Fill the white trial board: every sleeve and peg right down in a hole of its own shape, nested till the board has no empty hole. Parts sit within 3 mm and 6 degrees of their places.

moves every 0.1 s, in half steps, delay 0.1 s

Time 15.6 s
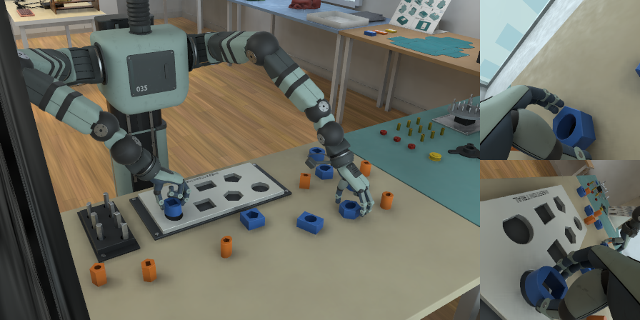C529 R455657477507599490586499551037t513514605i520563605m504563605r492536546e374570474 L571666487500600500428500569066t513500605i519422605m505421605r492466556e511573541

R501508503
R498506505502500501500
R494502508504500502500
R495502506507500503500
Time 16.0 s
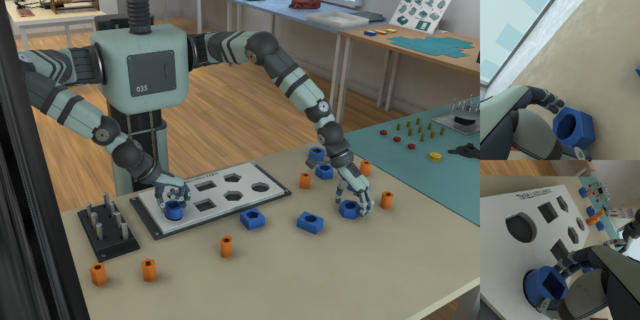C529 R455659477508599490585499552037t513514605i520563605m504563605r492536546e374571474 L571666487500600500428500569066t513500605i519422605m505421605r492466556e511573541

R499504502510500507500
R503508499512500508500
R503510497512500508500
R501510498
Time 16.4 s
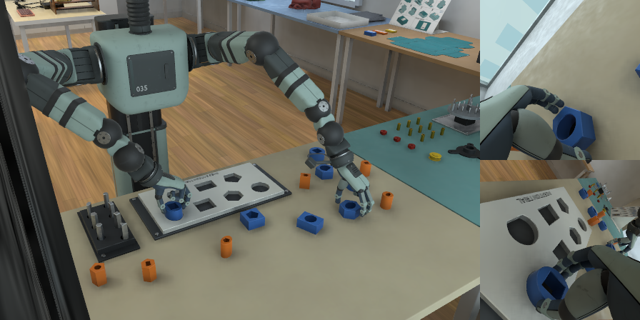C529 R455661477504600496585499552036t512514605i520563605m504563605r492536546e377572474 L571666487500600500428500569066t513500605i519422605m505421605r492466556e511573541

R500508500
R500504500500500500500
hold
hold
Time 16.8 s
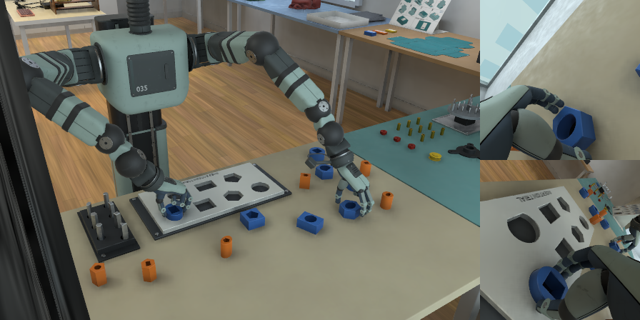C529 R455663477502600500585498552037t512514605i520563605m504563605r492536546e378574473 L571666487500600500428500569066t513500605i519422605m505421605r492466556e511573541

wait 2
Rt502528492i499485496m500486495 Li500502500m500502500
R499498502t500510499i500495500m500495499 Lt500496500i500505500m500505500
Rt500499500i500501500m500501500 Lt500493500i500508500m500508500
Lt500490500i501510500m500510500
Ri500501500m500501500 Lt500490500i501511500m500511500
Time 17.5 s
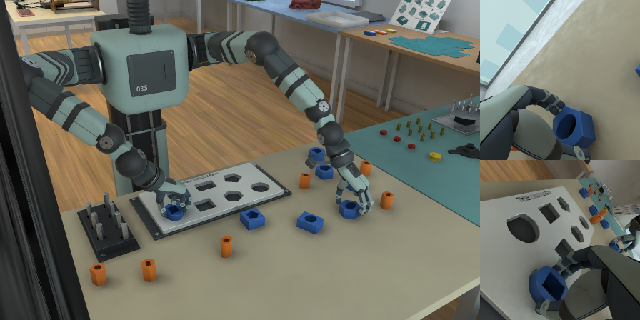C529 R455662477502600500585499552039t512512605i520564606m504564605r492536546e379574473 L571666487500600500428500569057t513496605i519427605m505426605r492466556e511573541

Rt500500499i500501500 Lt500490500i500507500m500511500
Rt500498500i500503500m500503500 Lt500496500i499502500m500502500
R499498502t500494500i500506500m500507500r500499503 L499496502t501481497i499508499m500507498r500500498
R499494502t501493500i500508500m500509500r500498505 L499480502t502467492i499514497m500513495
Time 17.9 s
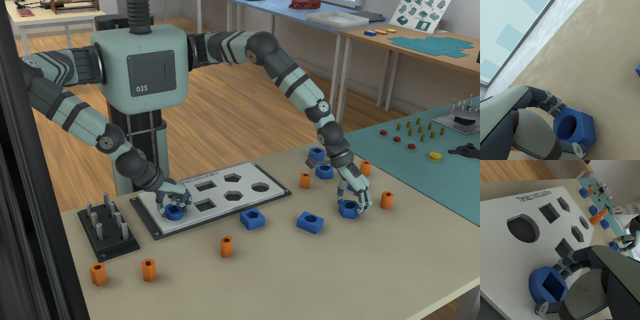C529 R455663477502600500585498552043t512511604i520566606m504566605r492536546e378574473 L571666487500600500428500569046t513492605i520434605m505434606r492466556e511573541

R499486502t501496500i500505500m501505500r500498506 L495464502t503463489i499518496m499517494r500500497
R500470500500504500500t500499500i500501500m501501500r500499505 L478454505498498499500t503463488i498521495m499520493
R504458495500514500500t500501500r500500504 L457456509497496501500t503463488r500500498e462456492
R523452478500530500500 L428466514497492503500r500500498
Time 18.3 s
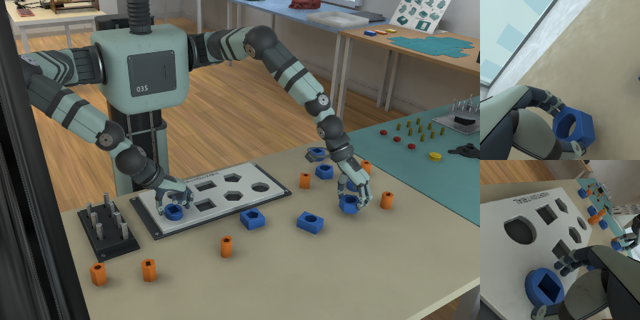C529 R456660477502600500586498551055t513505604i520573606m505573606r492533553e378572474 L570660487500600500428500569043t513489605i520434605m505433605r492466553e509568541

R547454460499546502500t500501500 L403480516497490503500r500500498
R568466441499556502500 L390492516497490503500
R581484433500560500500 L389498518497488503500r500500498e434458495
R585496428500562500500 L388500520496488505500e455456508
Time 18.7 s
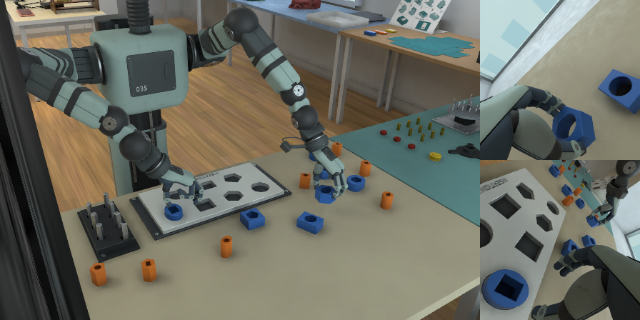C529 R464651468501600499597499524054t513506604i520572606m505572606r492534555e380569475 L552655490498600497424501564043t513489605i520434605m505434605r492466551e495557539

R582498430500562500500 L388500520496488505500e472458518
R581498433498560499500 L387500522498490504500r500499498e483466519
R573500441498554499500 L385500521497490503500e488474517
R556500453497542501500 L385498521497488503500e492482512
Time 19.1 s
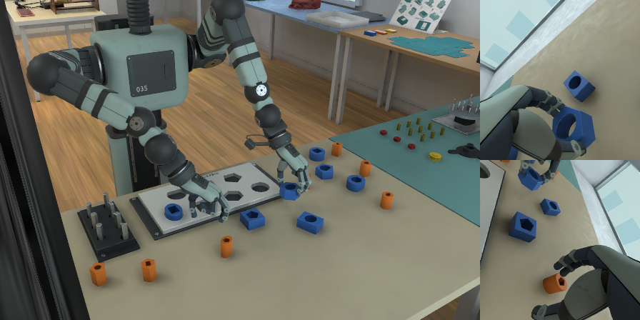C529 R481650453501600500598499480054t513506604i520572606m505572606r492534555e395572476 L528656495496600494418500558043t513489605i520434605m505434605r492466549e487547542

R539500467498530499500 L388500520497488503500e484492502
R521500483498516499500 L393502518497490503500r500499499e485502493
L401504515497492503500e492512488
L424508512497492501500e491518485
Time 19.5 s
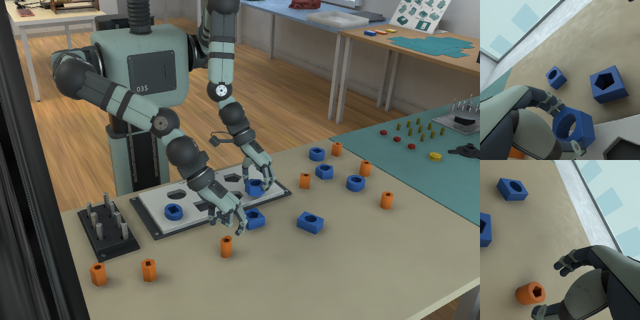C529 R490650445501600500591499458054t513506604i520572606m505572606r492534555e406575479 L505656499495599491414500551043t513489605i520434605m505434605r492465547e484544543

R499498502500500500500 L449514510497494501500e495522482
R499498502 L475510506
L492504503
hold
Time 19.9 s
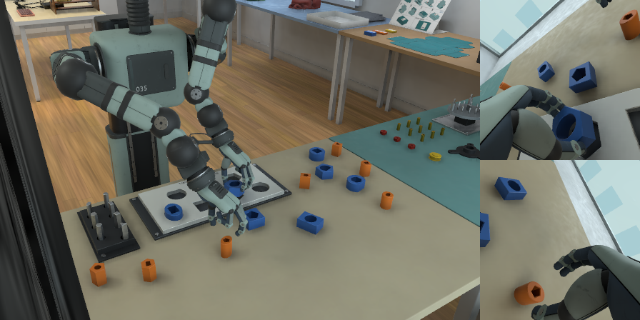C529 R490650445501600500590499457054t513506604i520572606m505572606r492534555e407575479 L493658500494599489412500547043t513489605i520434605m505434605r492464547e482547541

hold
R499514502500498500500t500502500m500498500 L498502505
R498532499500496500500t500505500i500497500m500495500 L495506506497500501500e515512496
R498542499t500505500m500495500 L496506505e522516495
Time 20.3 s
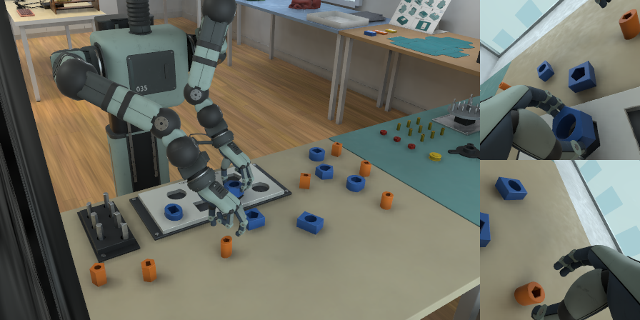C529 R490651445501600500591499458053t513506604i520572606m505572606r492534555e407576479 L493658501494599489412500547043t513489605i520434605m505434605r492464547e482548540

R500538500498498499500t500505500i500497500m500495500 L499506502e521514496
R501530503i500496500 L499506502e513512495
R498520504t500503500i500499500 L500506504
R498508504t501512498i499494499m500494498r500500499 L501504507501500498500
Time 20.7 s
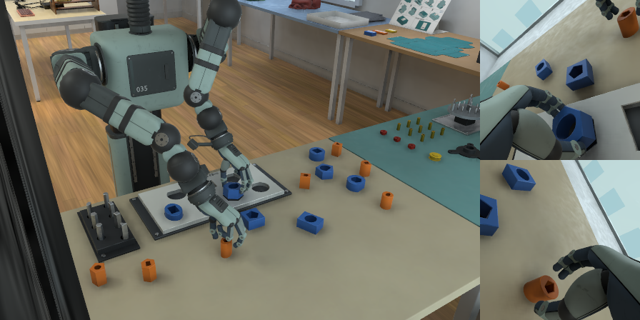C529 R490660444501600499591499460043t513512604i520568606m505566606r492534555e408581479 L492660501493599488412500547043t513489605i520434605m505434605r492464547e486550539

Rt500499500i500499500m500500499r500500501 L502504510503500497500
Rt500498500i500499500m500501500r500500501 L501504507508500497500
Rt499495501m500503501 L499504502511500494500
L496508498514500493500
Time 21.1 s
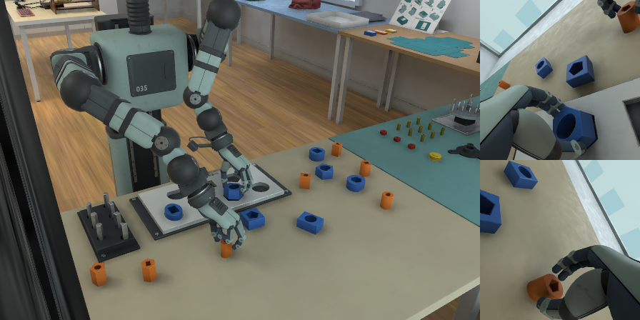C529 R490661445501600499591498460037t513515604i520566606m505564605r492534556e408582478 L493661502495599490412500547043t513489605i520434605m505434605r492464547e485551539

L497510497512500492500e497520488
L498510499508500497500e511522490
L499508502503500499500e516518494
L499506502
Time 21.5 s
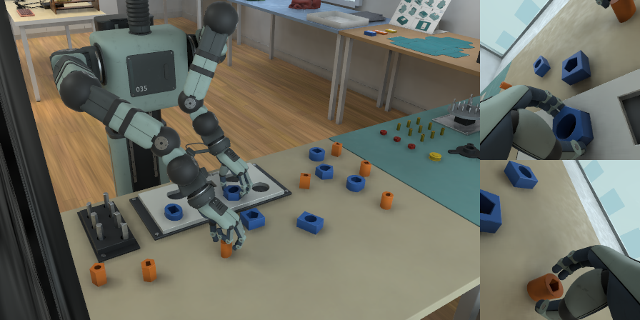C529 R490661445501600499591499460040t512513605i520566606m505566605r492534556e408582478 L492663501499600499412500548043t513489605i520434605m505434605r492464547e484554537

hold
hold
hold
Rt500503500i500498500m500498500 Lt502471493i499516497m500515496
Rt500506500i500494500m500495500 L499498502t500490499i500505499m500505499
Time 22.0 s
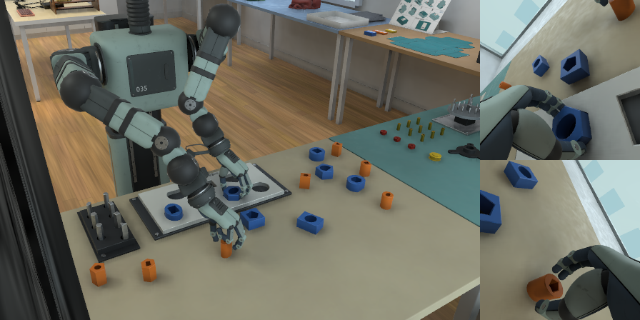C529 R490661445501600499591498460040t512513605i520565606m505566605r492534556e408582478 L492664501499600499412500548043t513489605i520434605m505434605r492464547e485555536

Rt500506500m500491500 Lt500501500i500499500m500499500
Rt500505500i500494500m500495500
Rt500505500i500494500m500495500 Li500499500m500499500
Rt500505500m500497500 Lt501500500i500499500
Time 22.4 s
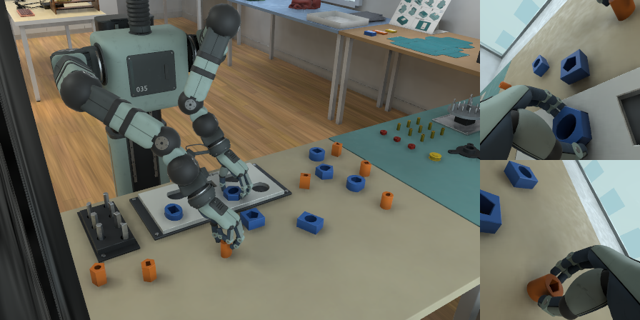C529 R490661445501600499591499460026t513520605i520559606m505558605r492534556e408582478 L492664501499600499412500548047t513492605i520432605m505432605r492464547e485555536

Rt500504499i500497499m500497499r500500499 Lt500502500i500497500m500497500
Rt501511497i499494498m500494498r500500498 L501498503t500506499i500494500m500493500r500501502
Rt501515495i499492497m500492497r500500497 L501494503t500508499i500491500m500491500r500502505
Ri499493498 L499488502t500508500i500490500m500490500r500502505
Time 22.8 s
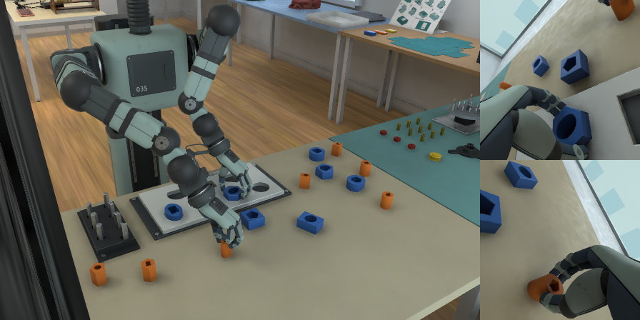C529 R490661445501600499591499460020t513523604i520555605m505555605r492534554e408582478 L492664501499600499412500548056t513496604i520427605m505427605r492465548e485555536

Rt501514496i499493498r500500498 L498474504r500501505
R499494502r500500498 L502464505i500498500m500497500r500500504
R499480502r500500498 L522462514500502500500t499500500m500501500r500500503
R499462506r500500498 L547470528500506500500m500501500
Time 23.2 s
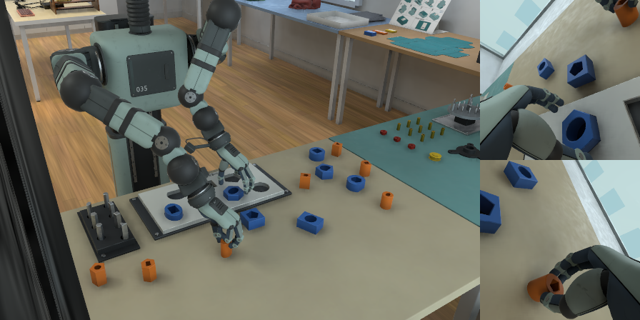C529 R490660445501600499591499460019t513523604i520555605m506555605r492534552e408582478 L493658501500600499412500548070t513502604i520420605m505419605r492466554e485551539

R501446527500502500500t501513497r500500498 L573480542500508500500t500499500r500500501
R503438552r500500498e486458502 L588488553500508500500
R503450580500504500500t501512497m499494498r500501498e489460504 L597494557500510500500
R502470602499506502500i499494499e499472506 L597500557502510501500
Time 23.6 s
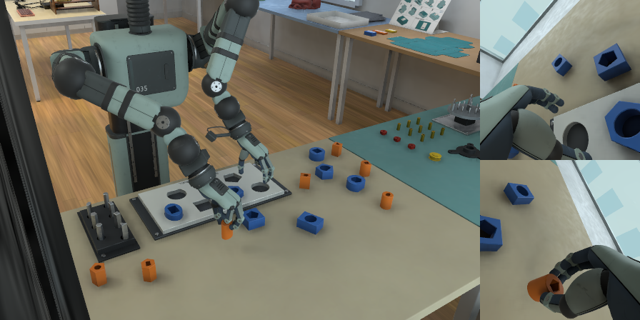C529 R491649451502600499591498458019t513523604i520555605m506555605r492534549e406575479 L509654510500600499415500553068t513501604i520420605m505420605r492466555e497545547

R504488614t501511497m500495498r500501499e508478510 L595500556502510501500
R504494614500504500500t501510498i500495499r500501499 L596500554500510500500
R503498615500506500500t501509498m500496499 L596500554500510500500
R502498613500506500500t501508498i500496499r500501499 L594500553500510500500
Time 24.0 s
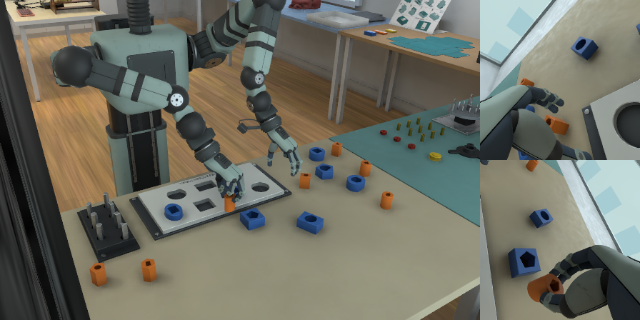C529 R492647475501600499589498455019t513523604i520555605m506555605r492535548e406569481 L530654521499600499419500559068t513501604i520420605m505420605r492466555e516544564

R502502608500504500500t501507498m499497499 L596498554501510498500e563520608
R503504596500504500500t501506498i499497499 L594500553501510498500
R500510572t500506499m500497499r500500501 L587500550501510498500
R498512549502502501500 L579498544500510500500
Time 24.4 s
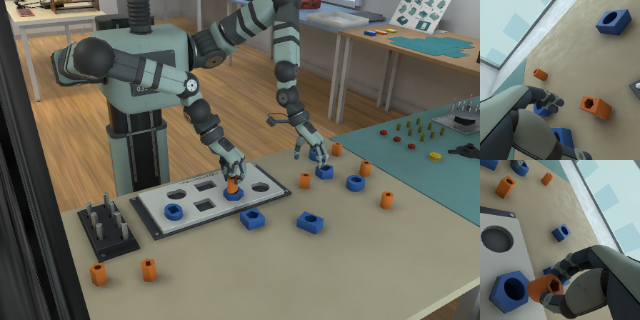C529 R494648496501600498588498452020t513522604i520555605m505555605r492536547e415566486 L551655532500600500423500564068t513501604i520420605m505420605r492466555e529548586

R496510524t501510498i499495499m500496499e514514504 L561498534500508500500
L542498523501506498500
Rm500495499r500500499 L520498513
Rt501509498i500495499
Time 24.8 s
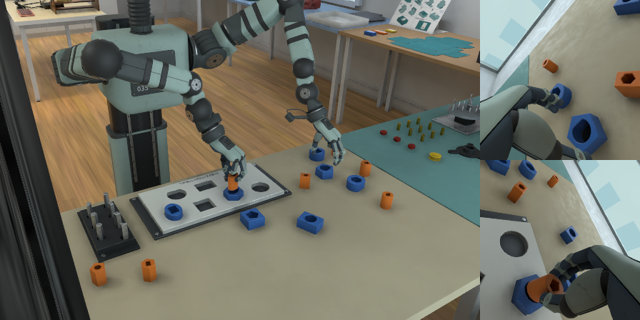C529 R493650501501600499587499451020t513523605i520555605m505555605r492536548e418567488 L563655538500600500426500568068t513501604i520420605m505420605r492466555e533551598

Rt500507498i500496499m500496499
Rt500506499m500497499r500500501
Rt500505499i500498499m500498499r500499502
Rt500504499
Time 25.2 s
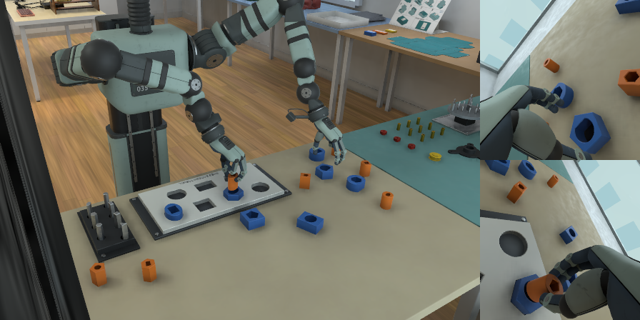C529 R493650500501600499587499451020t513522605i520555605m505555606r492536548e418567488 L564654538500600500426500568068t513501604i520420605m505420605r492466555e533551599

Rt500504499i500499500r500499503
R497498501t500505499i499498500 L496498498
Rt500507499i499497500m500497499
Rr500500499
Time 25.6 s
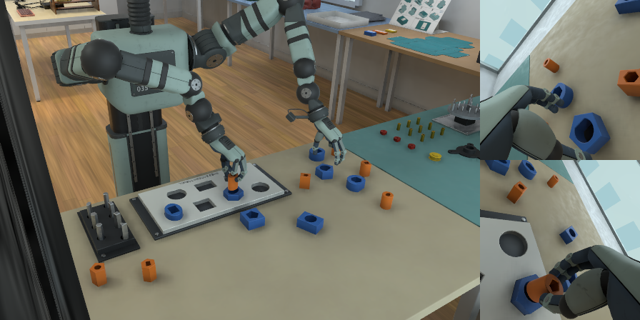C529 R494650500501600499587499451021t513522605i520555606m505555605r492535551e418567488 L563655538500600500426500568068t513501604i520420605m505420605r492466555e533551599

Ri500496499 L497496501
Rt501505499i500497499
R497500501499502497500t501504499i500498499m500498499r500500501 L497506501
R498504499497504497500t500503499r500500502 L500522500498500499500
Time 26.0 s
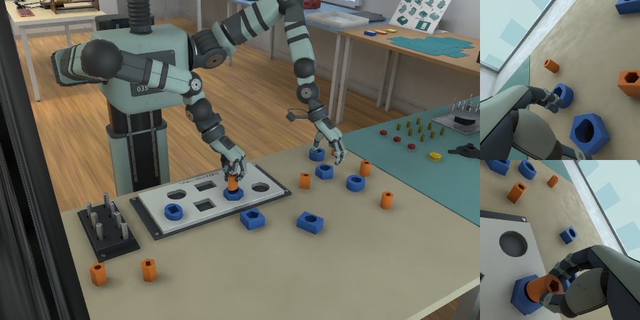C529 R494650500501600499587499451020t513522605i520555606m505555605r492535550e418567488 L563654538500600500426500568068t513501604i520420605m505420605r492466555e533551599

R498508499499504497500i500499500 L501534498
R500508500t500504499i500498500r500500502 L501540498
R498506499t501508498i499497499m500497499r500500501 L500534500
R497506501i499496499r500500499 L497524501
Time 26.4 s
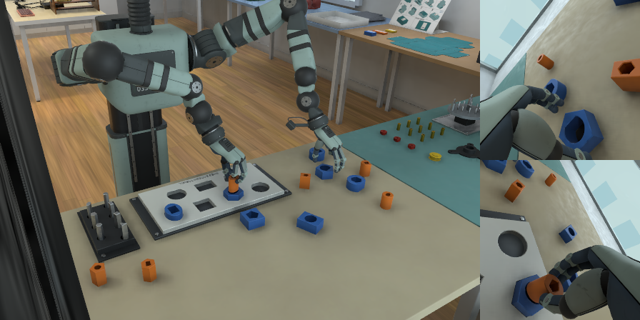C529 R494651500502600499586497450021t513522605i520555606m505555605r492535552e419568488 L564662538500600500426500568068t513501604i520420605m505420605r492466555e535556596

R496510500r500500498 L497512501
R497518501t501508498m500496499r500500498 L497504501
R497522501t501509498i499495499r500500498
R497524501r500501498
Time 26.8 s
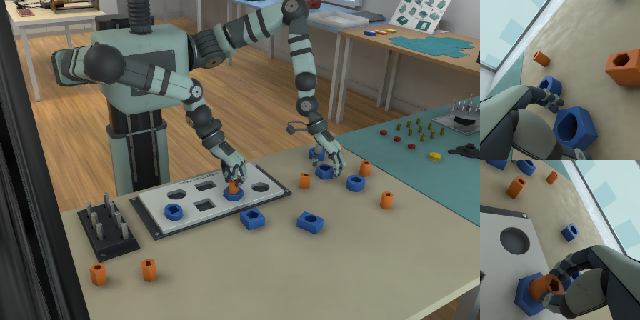C529 R494654500502600499586497450020t513523604i520555606m506555605r492535550e419570488 L564665538501600500426501568068t513501604i520420605m505420605r492466555e537558595

R497522501t500508499
R497516501
R497508501t500507499i500497499
Rt501505499m499497499
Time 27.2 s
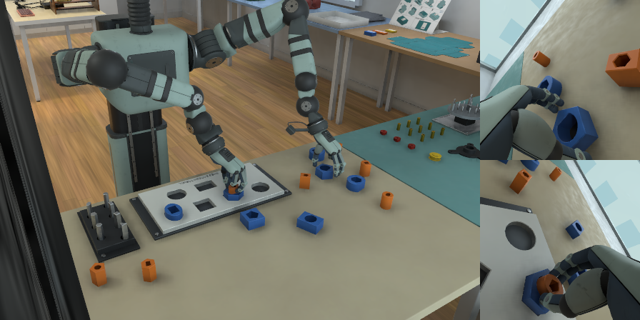C529 R494659500502600499586497450020t512522605i520555606m506555605r492536549e421573488 L564665537500600500426501568068t513501604i520420605m505420605r492466555e537558595

Rt501504499i500498499m499498499r500499501
Rr500499502
Rt500503500i500499500r500499503
Rt500504499i500498500
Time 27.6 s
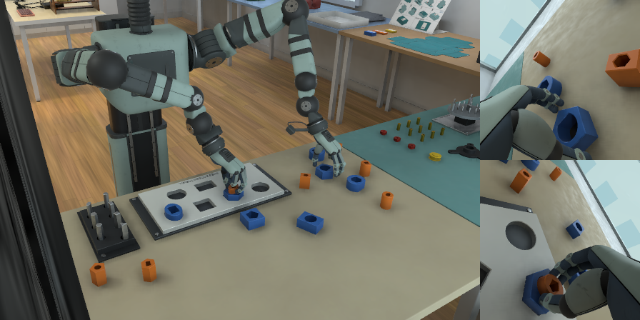C529 R494659500502600499586497450020t513522605i520555605m505555605r492535550e421573487 L564665537500600500426501568068t513501604i520420605m505420605r492466555e537558595

Lt500497500i500502500m500502500
R497498501t500501500i500499500m500499500r500500499 Lt500494500i500505500m500505500
Rt500499500i500500499m500501500 Lt500491500i500508500m500508500
Ri500501500 Lt500490500i500510500m500510500
Rt500499500m500501500 Lt500489500i500511500m500511500
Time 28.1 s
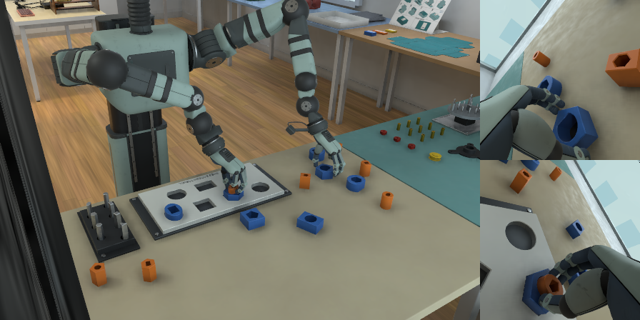C529 R494659500502600499586497450022t512521605i520555606m505555605r492534551e421573487 L564665537500600500426501568058t513496604i520425605m505425605r492466555e537558595

R497496501t500499500i500502500m500501500 Lt500489500i500511500m500511500
Rt500497500i500503500m500503500 Lt500494500i499502500m500502500
R497494501t500495500i500506500m500506500r500500501 Lt501479497i499507499m500506498r500500498
R497488501t500496500r500500503 L497496501t503466491i498514498m500513496
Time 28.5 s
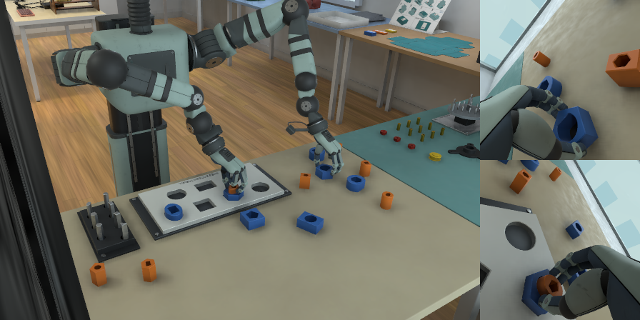C529 R494658500502600499586497450025t512519605i520558605m505557605r492534550e421573488 L564665537500600500426501568045t512491605i521433606m505433606r492466555e537558595

R496474500r500499504 L497482501t503464489i498517497m500516495r500500497
R488464497500496500500 L494464499500502500500t504463488i498521496m500520494
R463462485500488500500r500500502 L477446496497520501500i497522495r500500498
R434466470500482500500e420478459 L455438493497538501500r500500498
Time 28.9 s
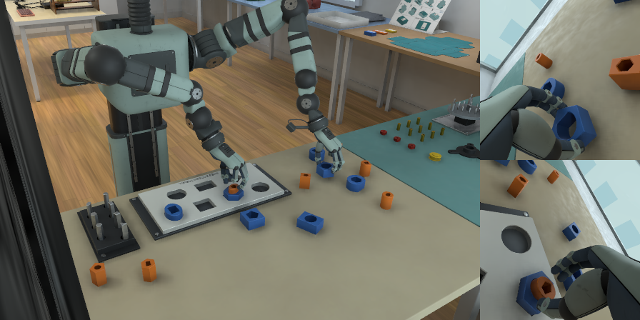C529 R493654500502600498587497450034t512516605i520562606m505562605r492534554e419569487 L564661537500600499427501568042t513487605i521432606m505432605r492466552e535556596

R411476460500478500500e393488450 L427448487497552503500t504464487r500500498e485476544
R400488455500476500500t500501500e378498454 L405466481498558504500e490486528
R397496451500476500500e369506461 L393484480498560504500i497520496r500500498e496496514
R397498451502476501500e367514473 L391494479498560504500
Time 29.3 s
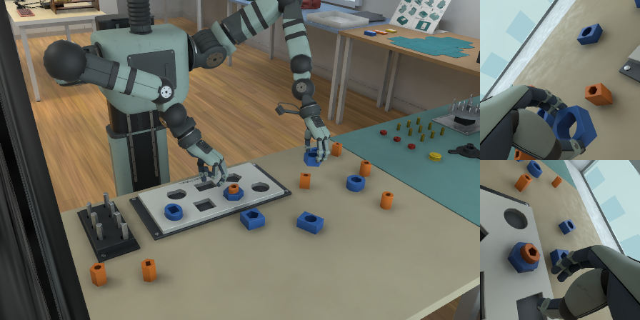C529 R477649492502600498593497464034t512516605i520562606m505562605r492534555e398566478 L550651535498600498453501589042t513487605i521433605m505433605r492466550e532550605

R399498452502476501500e366516486 L393498480499560506500
R398498454500474500500e368516500 L393498480499560506500r500499499
R398498454500474500500e374520511 L393496480499560506500
R396498453499474502500e384526520 L393496480500560504500t503465488m500518494r500499499
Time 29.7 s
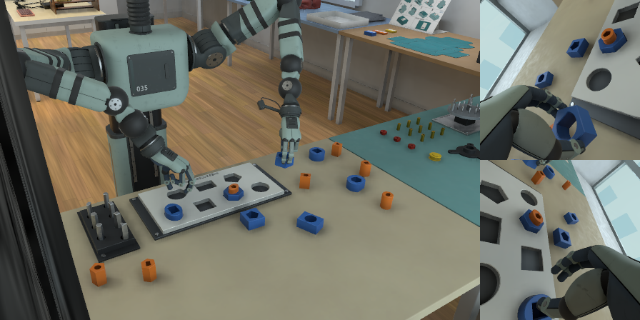C529 R456649482502600499598498481033t512516605i520562606m505562605r492534555e369569475 L528651531494600500496500600042t513487604i521433605m505433605r492466548e532550603

R396500453499476502500 L393500480502558505500
R399500452499476502500 L393502478502558505500
R399500452502474501500 L401510482502556505500r500499499
R399498452500474500500 L415520484500550504500
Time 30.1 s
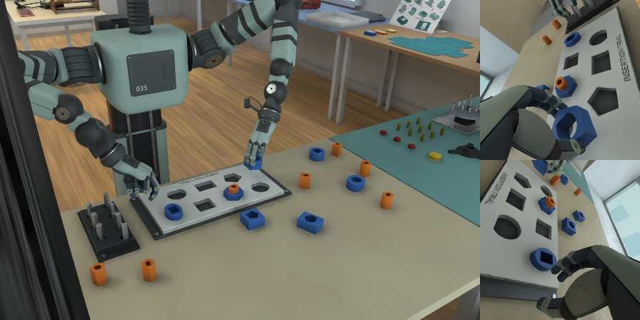C529 R434649472502600499600498499033t512516605i520562606m505562605r492534555e345574481 L505651527491600504538499592042t513488604i520433605m505433605r492465548e531549591

R404498455499478502500 L441528489501540503500
R415498460499480502500 L468530494501528503500
R433498470499482502500 L488520501
R454498481499488502500 L498508504499504502500
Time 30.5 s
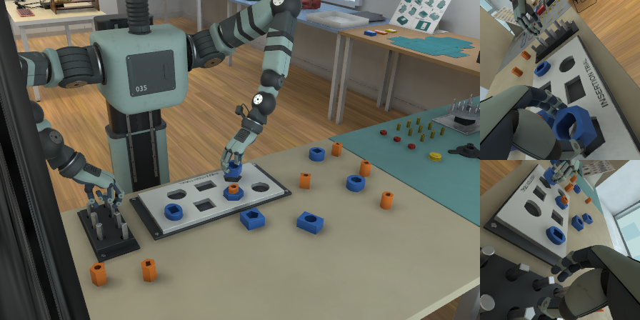C529 R414649463502600499599498516033t512516605i520562606m505562605r492534555e333577488 L491657524491599508564499577042t513488604i520433605m505433605r492464547e529552577

R475496491499494502500
hold
hold
hold
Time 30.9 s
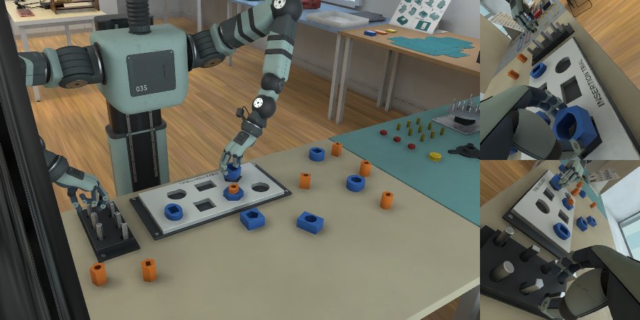C529 R407649460501600499598499521033t512516605i520562606m505562605r492534555e331578490 L491658524490599508565500576042t513488604i520433605m505433605r492464547e530553576

hold
hold
R501500503 L503498503
hold
hold
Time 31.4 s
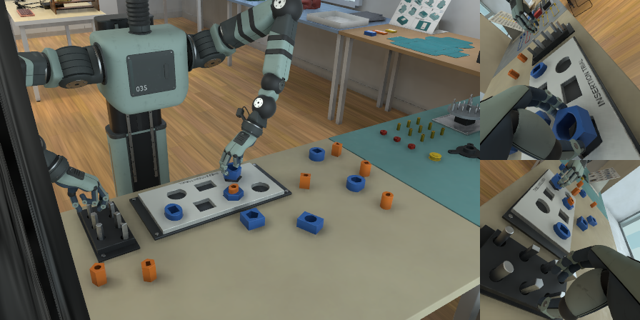C529 R407649460501600499598499521033t512516605i520562606m505562605r492534555e331578490 L491658524490599508565500576042t513488604i520433605m505433605r492464547e530553577

R501498503
hold
R501500503t500503500i500497500m500498500 L501500503
R501510507500496500500t500504499 L500502504501500498500
R503520512500492500500t501510498i499495499m500495499r500500499 L499504506
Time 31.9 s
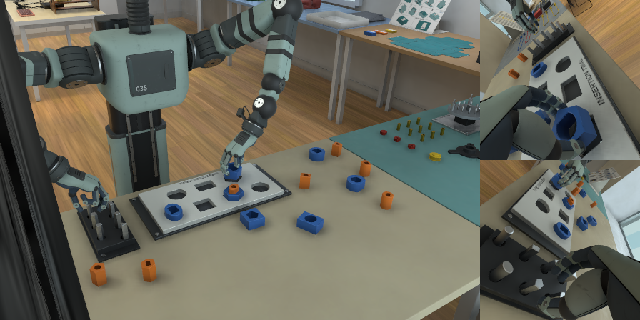C529 R408649460501600499598499521031t512518605i520561606m505561605r492534555e331578490 L492658524490599508565500576042t513488604i520433605m505433605r492464547e530553577

R502524514500492500500t500501500i500498500m500499500r500500501 L499504506502500501500
R502524510i500501500r500500501 L500504504
R501520507500498500500i500501500 L501506503
R500512504 L502508501
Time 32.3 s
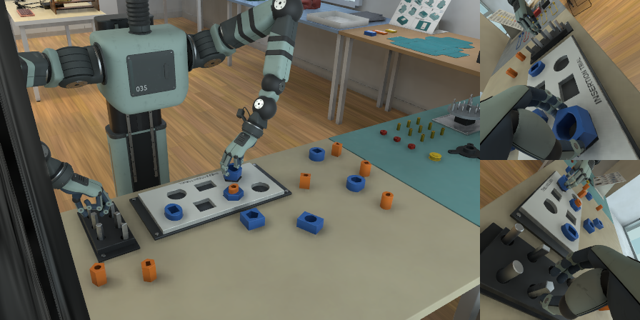C529 R408655462501600499597499526026t512521604i520559605m505560605r492534556e333578488 L492659525490599509565499576042t513488604i520433605m505433605r492464547e530554576

R499506502 L503506499499500497500
L505502498495500496500
L502502501494502493500
L500504504492500490500
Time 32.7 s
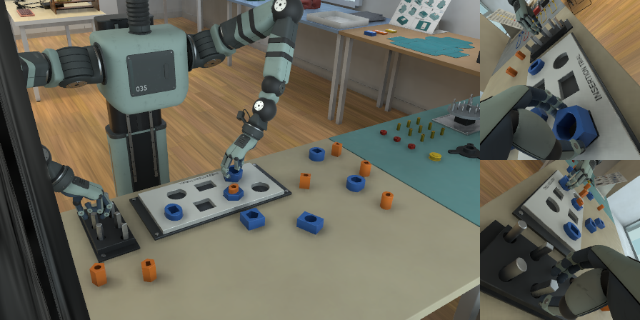C529 R408656462501600500597499526027t512520605i520559605m505560605r492534556e333579488 L492660524492599508565499576042t513488604i520433605m505433605r492464547e530555575

L498508505490500489500
L498510505490500489500
R501498503 L498512504
L498510504
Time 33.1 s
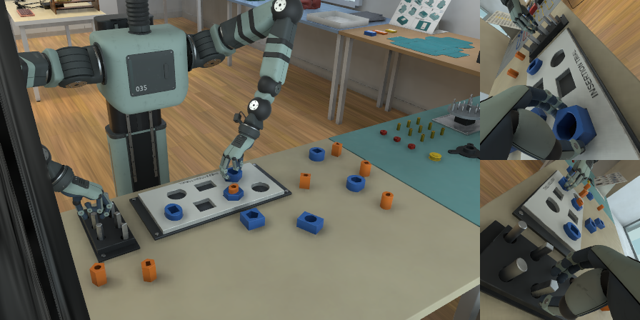C529 R408656462501600499597499526027t512520605i520559605m505560605r492534556e333579488 L492662525500600501566499575042t513488604i520433605m505433605r492464547e530555575

L501506503
hold
hold
Rt500504500i500497500m500496500 Lt501481497i499510499m500509498
Rt500506500i500494500m500493500 L501498503t500501500i500501500m500501500
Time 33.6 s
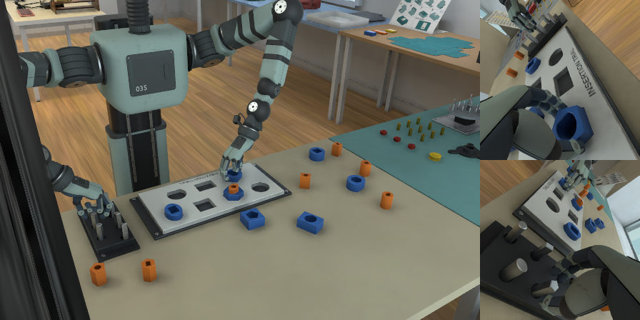C529 R408656462501600499597499526027t512520605i520559605m505560605r492534556e333579488 L492663525500600501566499575042t513488604i521433605m505433605r492464547e530556574

Ri500491500m500490500 Li500499500m500499500
Rt500505500i500495500m500495500
Rt500505500i500495500m500495500 Lt500500499i499499500m500499500
Rt500501500i500499500m500499500
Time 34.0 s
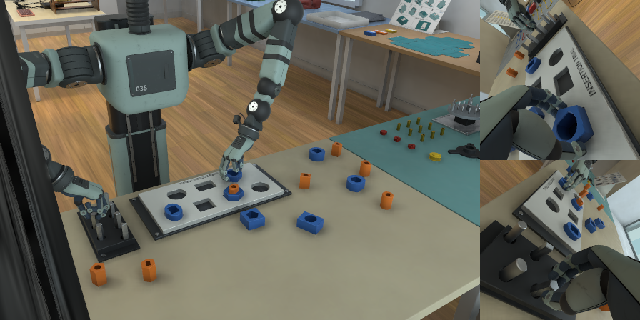C529 R408656462501600499597499526012t513526605i520551605m505551606r492534556e333579488 L492663525500600501566499576047t513490604i521430605m505431605r492464547e530556575

Rt501505498i500497499m500496498r500500499 Lt500504500i499496500m500496500
Rt501506498i499497499m500496498r500500497 L499498502t500509500i499492500m500492500r500501504
Rt500504499m500497499 L499494502t500508500i499490499m500491499
L499488502t500504501i500496500m500496500r500501504
